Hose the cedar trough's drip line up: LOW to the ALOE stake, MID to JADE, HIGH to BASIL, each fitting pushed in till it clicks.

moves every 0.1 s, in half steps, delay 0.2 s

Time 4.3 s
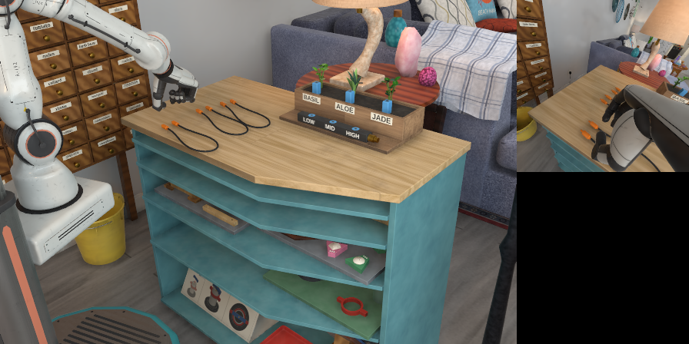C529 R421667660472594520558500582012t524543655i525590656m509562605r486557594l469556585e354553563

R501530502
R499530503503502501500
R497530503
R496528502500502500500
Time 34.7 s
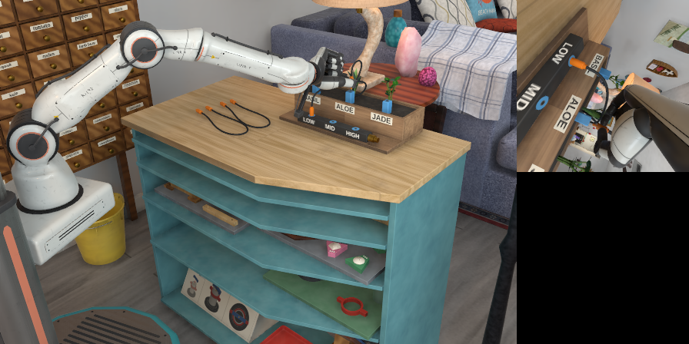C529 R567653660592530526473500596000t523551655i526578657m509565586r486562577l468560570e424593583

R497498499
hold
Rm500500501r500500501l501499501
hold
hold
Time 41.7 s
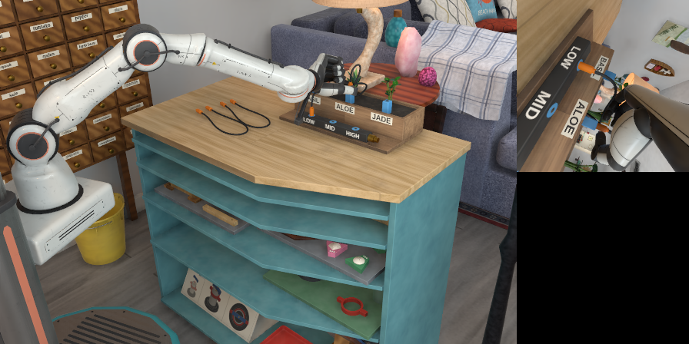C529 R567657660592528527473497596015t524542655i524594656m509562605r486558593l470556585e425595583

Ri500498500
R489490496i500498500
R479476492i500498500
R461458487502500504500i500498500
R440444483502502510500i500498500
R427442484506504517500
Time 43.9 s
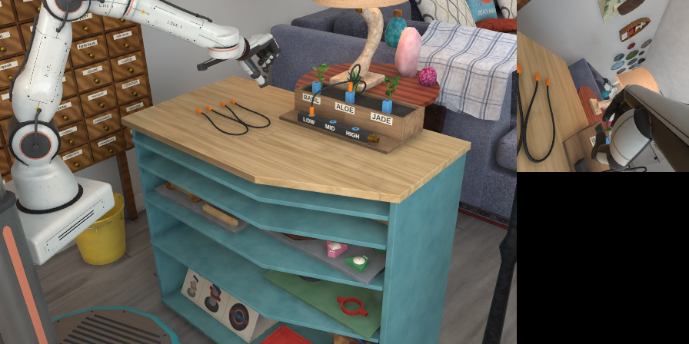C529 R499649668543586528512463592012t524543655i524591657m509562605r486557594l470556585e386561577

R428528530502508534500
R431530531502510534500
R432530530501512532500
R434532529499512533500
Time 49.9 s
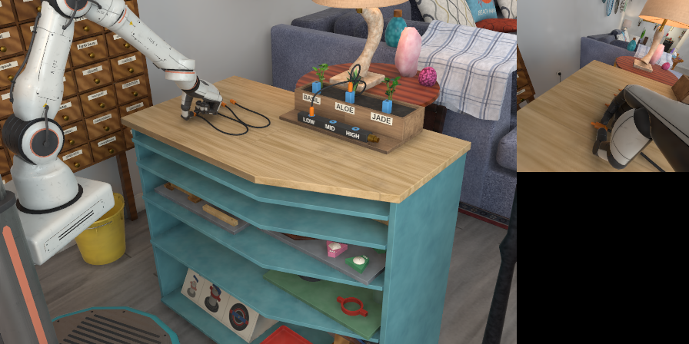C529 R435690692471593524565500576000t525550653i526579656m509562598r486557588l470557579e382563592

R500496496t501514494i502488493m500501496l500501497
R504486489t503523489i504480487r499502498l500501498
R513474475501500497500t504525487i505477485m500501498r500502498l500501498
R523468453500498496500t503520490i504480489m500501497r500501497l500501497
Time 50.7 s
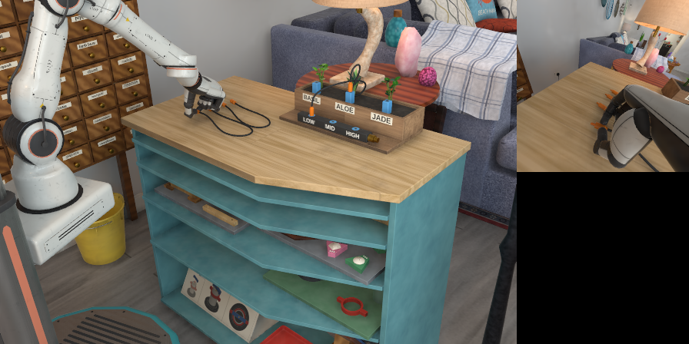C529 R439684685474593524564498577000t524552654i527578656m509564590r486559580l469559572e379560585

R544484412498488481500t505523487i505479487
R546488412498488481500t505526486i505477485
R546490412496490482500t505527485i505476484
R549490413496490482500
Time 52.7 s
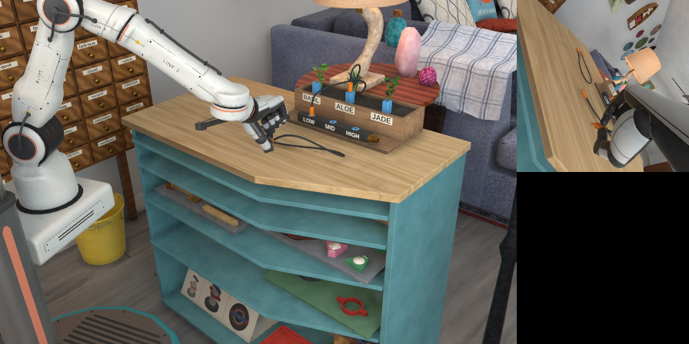C529 R504671592539590521511473596000t524552654i526578656m509564589r485561579l468560572e394563557

R567486488497486469500
R555488502497488473500
R542488510499490478500
R527492512499494483500
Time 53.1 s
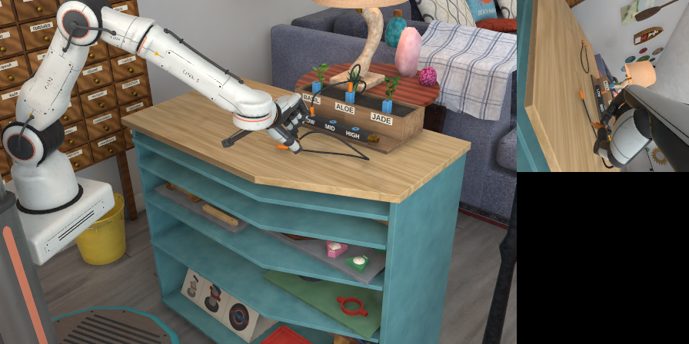C529 R522668586555580525494474596000t524552654i526578656m509564589r485561579l468560572e404570553

R514494507500496489500
R503496503t506525485i505477485
Rt505522488i504481488m500500498r500501499l501500499
Rt504517491i503485492m500501497r500502498l500501498
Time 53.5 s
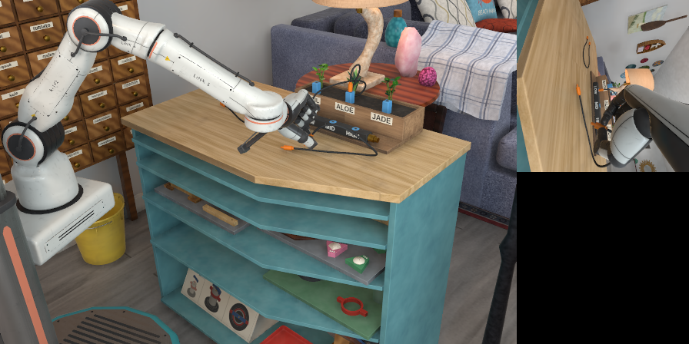C529 R529666588562573528484477596000t524552654i526578656m509564589r485561579l468560572e408573553

Rt503513493i502489494
Rt503513494i502490495m500500501l501500500
R498498501i501489494r500499501l501499501
R497498503
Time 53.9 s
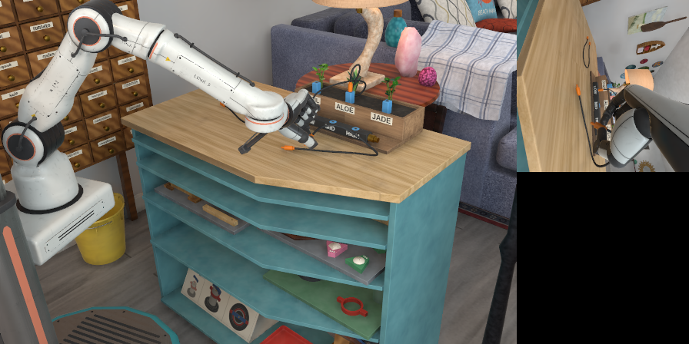C529 R529666588562573528484477596000t525551654i527578656m509565586r486562577l468561570e408573553

hold
hold
hold
hold
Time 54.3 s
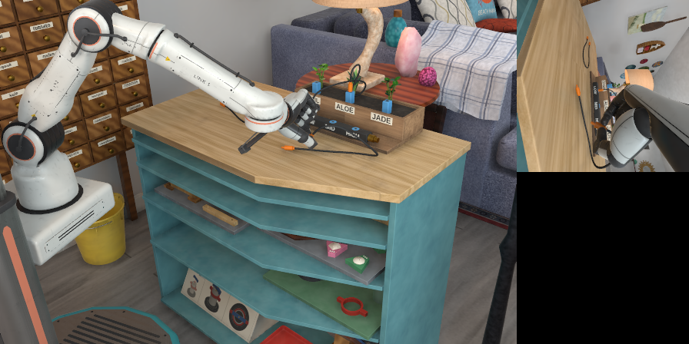C529 R529666588562573528484476596000t525551654i526578657m509565588r486561578l468560571e408573553

hold
hold
hold
R500498511498498496500
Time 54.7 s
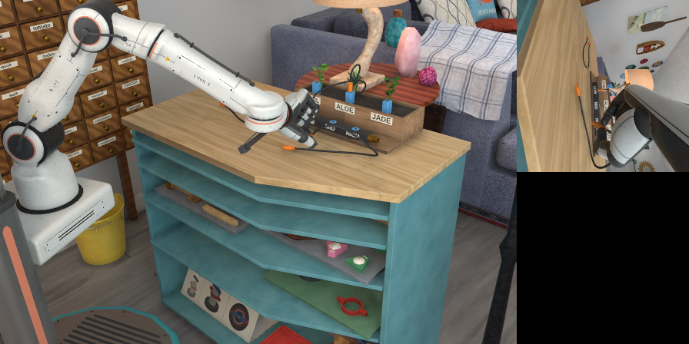C529 R529666588562573528484476596000t525551654i526578657m509565588r486561578l468560571e408573553

R507500525499496492500
R516500550497490484500
R520498570497486477500
R525496585498486475500t502514493i502488493m500499501r500500501l501500501
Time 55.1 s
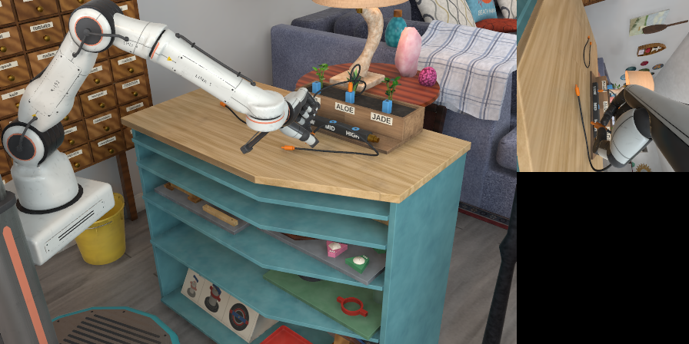C529 R531666592565570529481478596000t526551654i526578657m509565588r486561578l468560571e409573554

R528494593499484474500t503517491i503485491
R532492595499484474500t503520490i504483490
R532492595499484472500t503522488i504480488
R532492595499484472500t504525486i505478486
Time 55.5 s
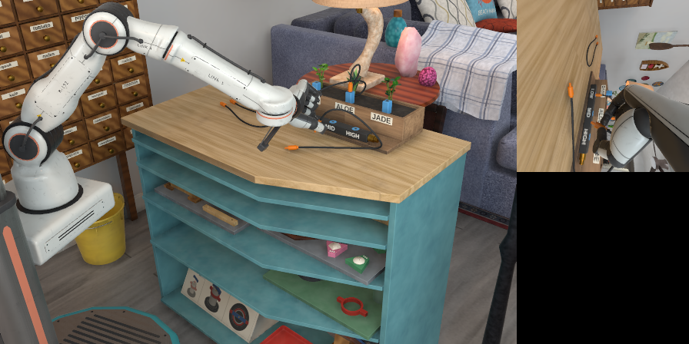C529 R537665609572560535468484593000t526551654i526578656m509564588r486561579l468560572e413577559

R532496595499486472500t504527484i505476484
R530500587501488473500
R528506577502490475500
R523512556500492480500
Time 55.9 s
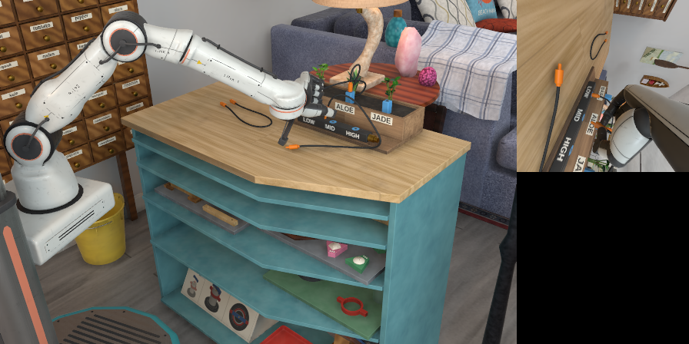C529 R545664630578546543455493589000t526552654i526578656m509564588r486561579l468560572e420584567

R517516538501496488500
R511514519502498495500
R505510506
R500504500
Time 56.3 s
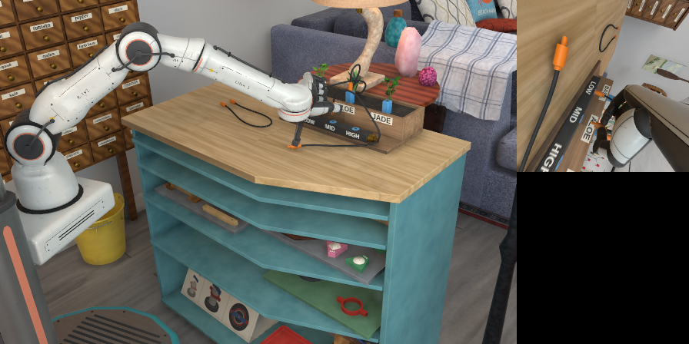C529 R551667645581535548449500586000t526552654i527578656m509564589r486561579l468560572e425592572

Rt503523487i504479487m500501500r499500499
Rt503519490i503482490m500501498r499501497l500501498
Rt502515492i502486492m500501497
Rt502512494i502489494m500500499r500501499
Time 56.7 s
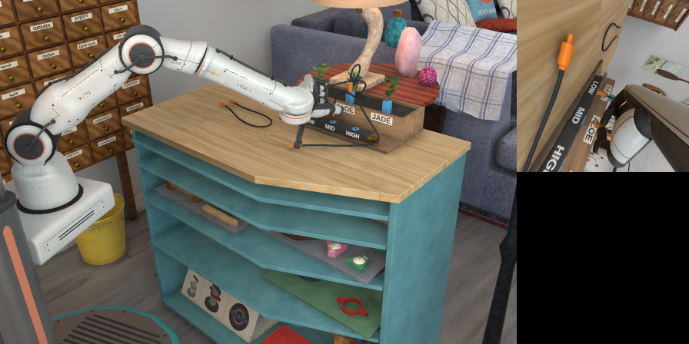C529 R552668645581534548449500586000t526552654i526578656m509564589r486561579l468560572e427594573

Rt502514493i502488494m500500501r500500501l501499501
R497496497t502512494i502489494
Rm500500501
Rm500499501l501500501
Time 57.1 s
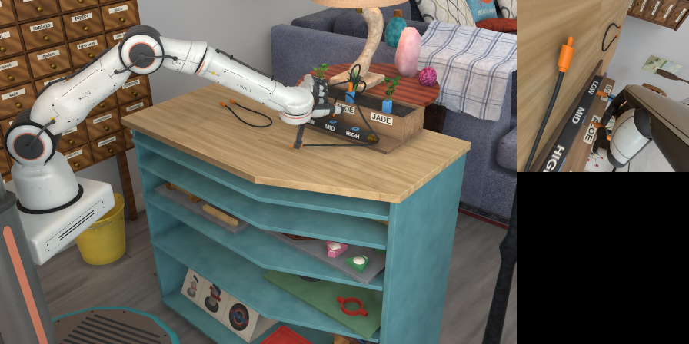C529 R552668645581534548449500586000t526552654i526578657m509565587r485562578l468560571e427593573

hold
hold
hold
R498504496
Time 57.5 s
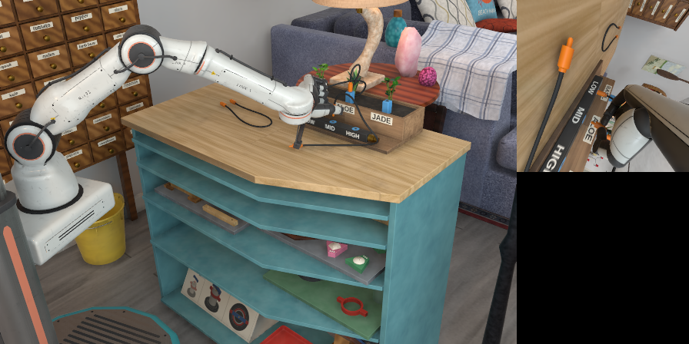C529 R552668645581534548449500586000t526552654i526578657m509564588r485562579l468560572e426593573

R498510495
R498512495
R497512497
R497512497
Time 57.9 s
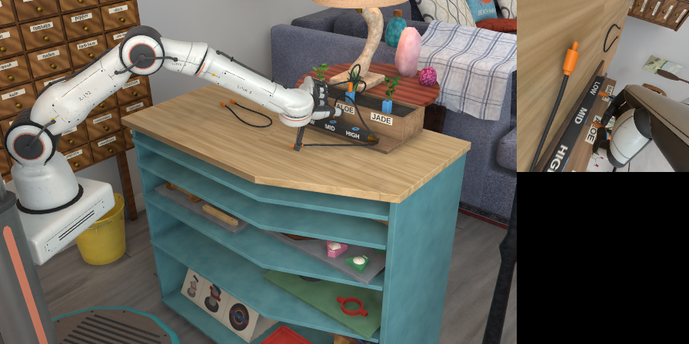C529 R552670645581534548449500586000t526552654i526578657m509564588r485562579l468560572e427594573

R497510499
R497508499
R496508500
R496504500
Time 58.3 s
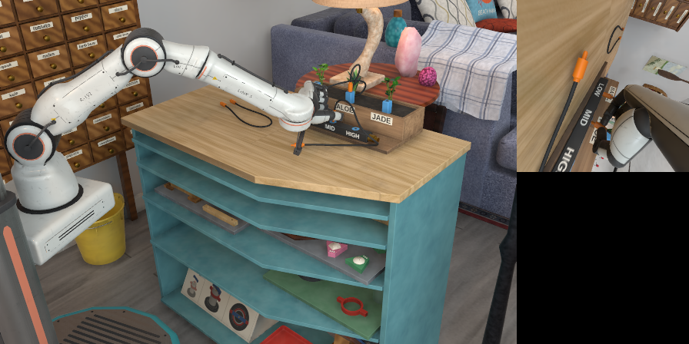C529 R552673644581534548449500586000t526552654i526578657m509564588r485562579l468560572e428595573

hold
hold
hold
hold
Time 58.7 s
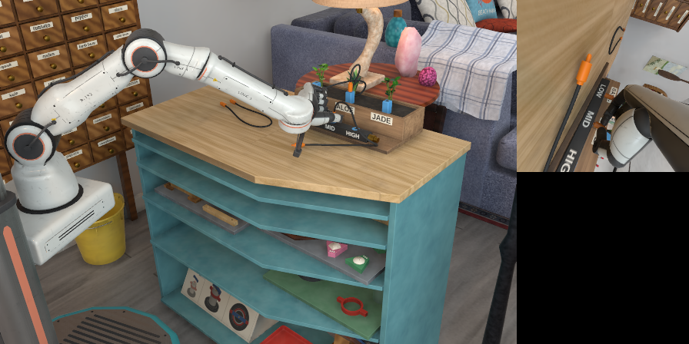C529 R551674644581534548449500586000t526552654i526578657m509564588r485562579l468560572e428596573

hold
R496502500
R496506500
R496512502
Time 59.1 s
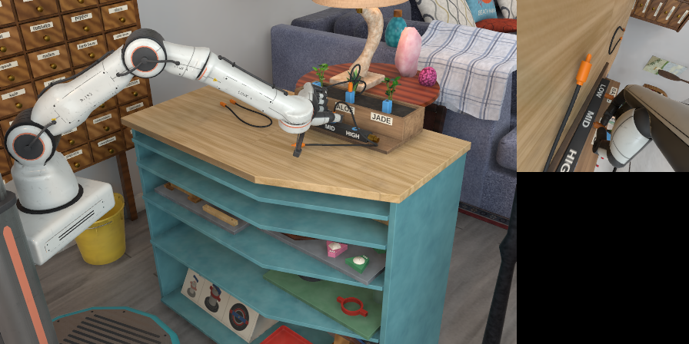C529 R551674644581534548449500586000t526552654i526578657m509564588r485562579l468560572e428596573

R498516501
R498524501t502515493i503486492m500500501
R500532500t503518491i503483490
R501534502t505520490i504481489
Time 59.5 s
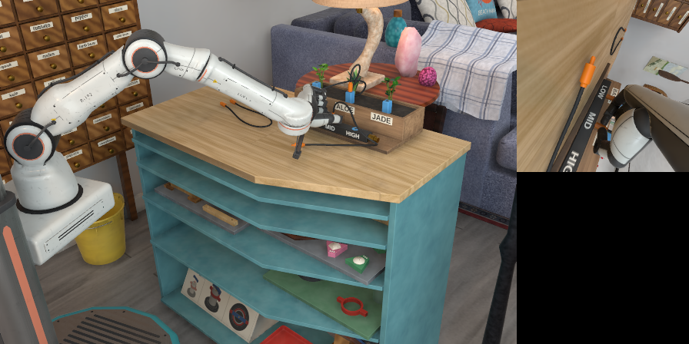C529 R551675645581534548449500586000t524552654i526579657m509564588r485562579l468560572e428596573

R501534502t505522489i500477485
Rt505525487i499475483
Rt507526486i504474483
R501524502
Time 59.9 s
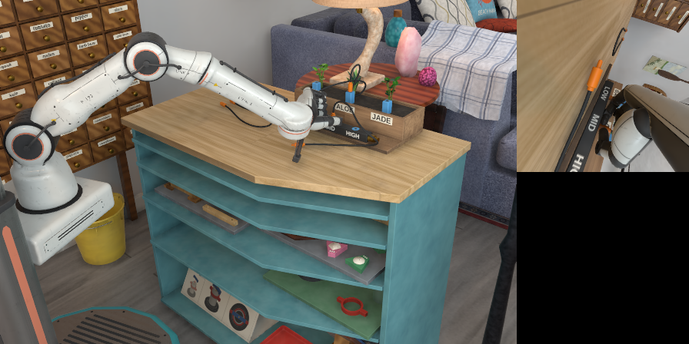C529 R551678645581534548449498586000t521552653i527579656m509564589r485562579l468560572e429598573

hold
hold
R501528502
R501532502
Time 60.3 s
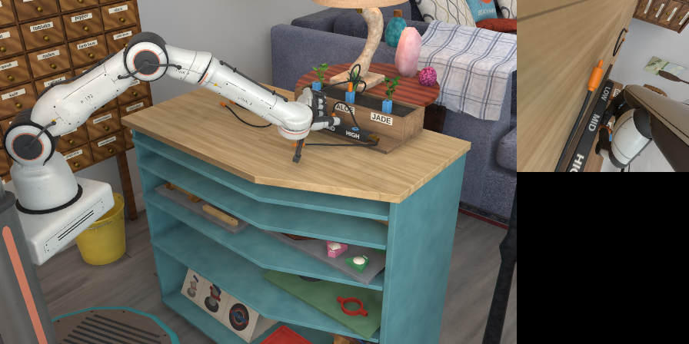C529 R551678644581534548449499586000t521552653i526579657m509564589r485562579l468560572e429598573

R501534502
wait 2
R501512502
R500492500
R500490500
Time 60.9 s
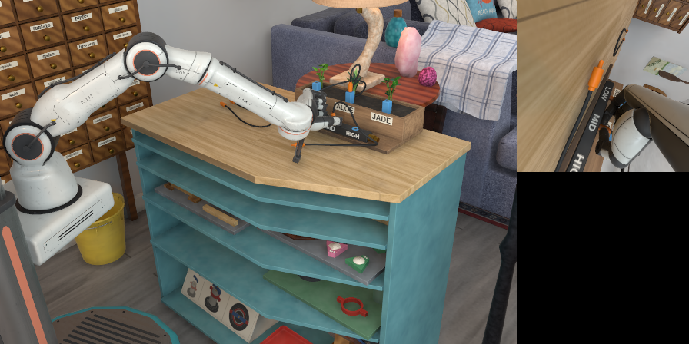C529 R551678644581533548449499586000t520552653i526579657m509564589r485562579l468560572e429598573

hold
R500492500
hold
Rt505520489i504480487
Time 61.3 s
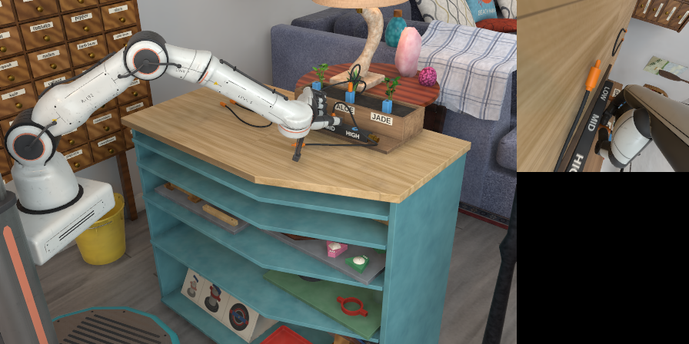C529 R551677644580535548449499586000t522552654i527579657m509564589r485562579l468560572e429597573

Rt501507497i501493496
Rt500499500i501500500l500500501
Rt500499500i501501500l500500501
Rt500498500i500502500l501500500
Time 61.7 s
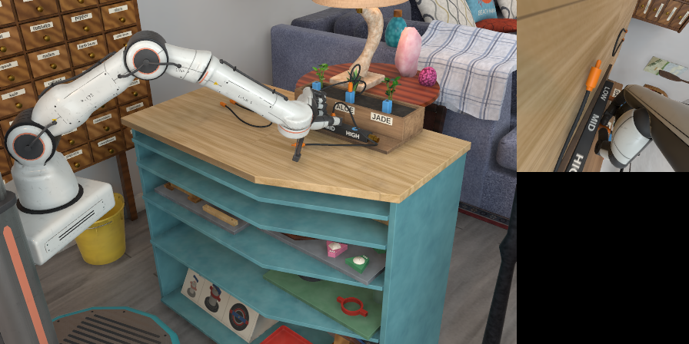C529 R551677644581534548449499586000t522552654i526579657m509564589r485562579l468560572e429597573

Rt499498500i499502500l501500500
Rt500494500i499507500m500499502r500499502l501499501
Rt501489502i498511500m500499508r501495505l501497506
Rt502493501m500497510r500497508l501498505
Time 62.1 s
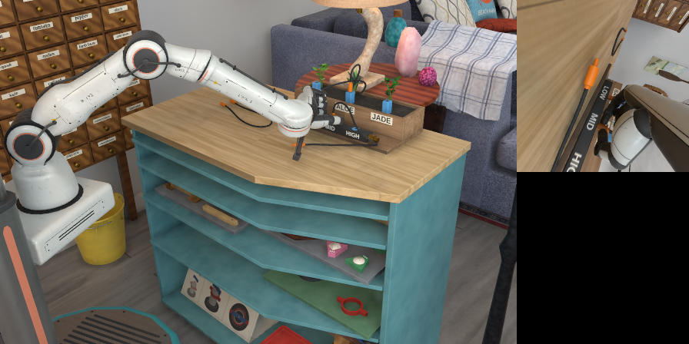C529 R551676644581534548449500586003t522549654i526582657m509564589r485562579l468560572e429597573

Rt502499500i499503500m500499510r500499505l501498507
Rm500500507r500502506l501500504
Rm499501505r500501505l500500504
Rr500500503l500500502
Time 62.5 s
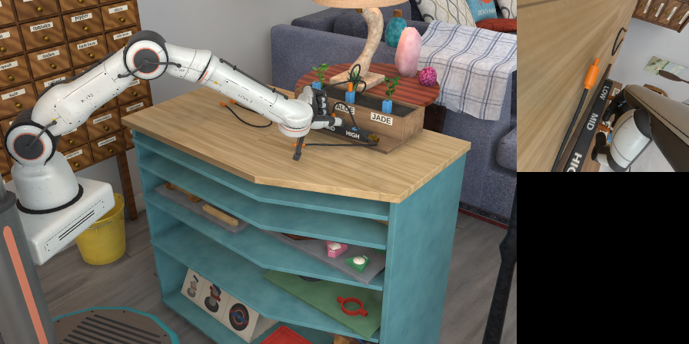C529 R551677645581534548449500586013t524542655i525591657m509561601r486558587l469557580e429597573

Rr500499502l500500502
Rm500500501r500499502l501499502
hold
Rr500499502
R495496498
R484494488499502503500l501500501
